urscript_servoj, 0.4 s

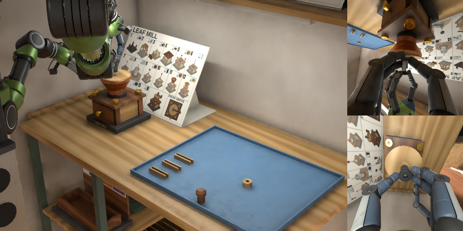R joints -49 48 65 -21 -82 -146, 556 272 240, -5 -2 -100, -97 -22 5, 24, tips 0 -21 146, 12 20 147, -12 21 147. L joints 38 -11 125 37 -62 -152, 496 326 198, 59 -57 -57, 70 71 0, 5, tips 0 13 145, 12 -7 146, -12 -11 146. Torso joints 713. Base. Camera -564 -1135 880, 64 64 -44, 70 -72 -3
servoj([-0.8571, 0.8338, 1.1293, -0.3752, -1.4260, -2.5567]) # right
rq_move(206) # right
set_thumb([0.000, -0.021, 0.146]) # right
set_index([0.012, 0.020, 0.147]) # right
set_middle([-0.012, 0.021, 0.147]) # right
servoj([0.6597, -0.1849, 2.1830, 0.6535, -1.0744, -2.6573]) # left
rq_move(244) # left
set_thumb([0.000, 0.013, 0.145]) # left
set_index([0.012, -0.007, 0.146]) # left
set_middle([-0.012, -0.011, 0.146]) # left
set_torso([0.713])
set_base([0.000, 0.000, 0.0000])

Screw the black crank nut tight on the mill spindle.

servoj([-0.8656, 0.8430, 1.0952, -0.4441, -1.4436, -2.4338]) # right
rq_move(250) # right
set_thumb([0.000, -0.005, 0.140]) # right
set_index([0.012, 0.007, 0.143]) # right
set_middle([-0.012, 0.008, 0.143]) # right
servoj([0.6607, -0.1841, 2.1816, 0.6538, -1.0743, -2.6582]) # left
rq_move(255) # left
set_thumb([0.000, 0.010, 0.144]) # left
set_index([0.012, -0.005, 0.145]) # left
set_middle([-0.012, -0.005, 0.144]) # left
set_base([0.000, 0.000, -0.0002])
